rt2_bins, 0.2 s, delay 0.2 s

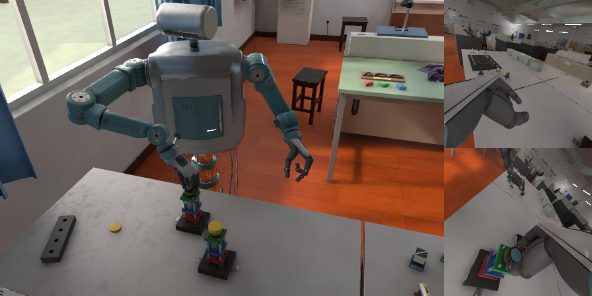R 442 -28 973, 0 0 -100, 62 78 0, 17, tips 15 24 124, 16 68 126, 7 45 63. L 454 332 1019, 64 -45 -62, -58 -82 0, 11, tips 15 -28 124, 15 -66 125, 6 -44 74. Base. Camera 1403 99 1770, -84 -1 -55, 2 100 -4

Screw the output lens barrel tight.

0 128 128 128 129 128 46 250 128 128 128 128 128 128 128 128 128 128 128 128 128 128 128 223 128 128 128 128 128 128 128 128 128 128 128 128
